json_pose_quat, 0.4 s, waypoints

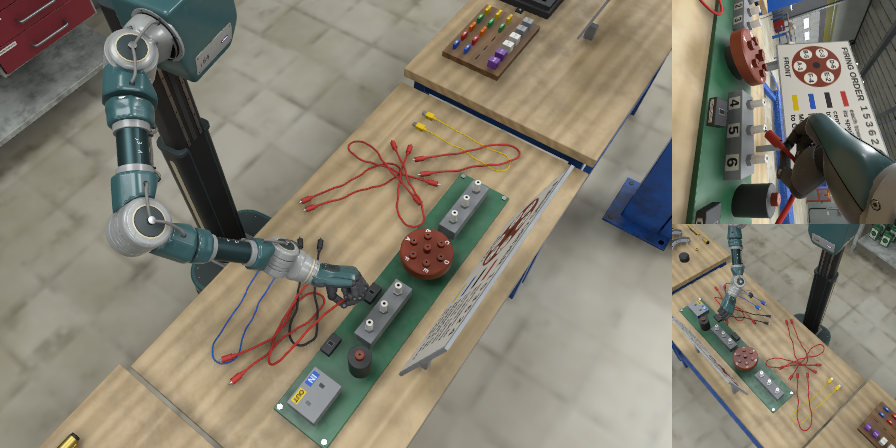R 606 -243 932, 60 -28 -75, 65 72 25, 0, tips 16 41 105, 20 49 107, 6 45 63, -10 44 56, -23 42 50. Base. Camera 889 -722 2181, -30 44 -85, 87 49 -5
{"arm": {"position": [0.606, -0.243, 0.932], "rotation": [0.354, 0.376, 0.856, -0.008], "gripper": 0.000, "thumb": [0.016, 0.041, 0.105], "index": [0.020, 0.049, 0.107], "middle": [0.006, 0.045, 0.063], "ring": [-0.010, 0.044, 0.056], "little": [-0.023, 0.042, 0.050]}, "base": [0.000, 0.000, 0.000]}

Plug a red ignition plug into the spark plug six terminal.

{"arm": {"position": [0.578, -0.230, 0.929], "rotation": [0.203, 0.527, 0.825, 0.028], "thumb": [0.020, 0.058, 0.094], "index": [0.024, 0.034, 0.095], "middle": [0.006, 0.045, 0.062], "ring": [-0.010, 0.043, 0.055], "little": [-0.022, 0.042, 0.051]}}
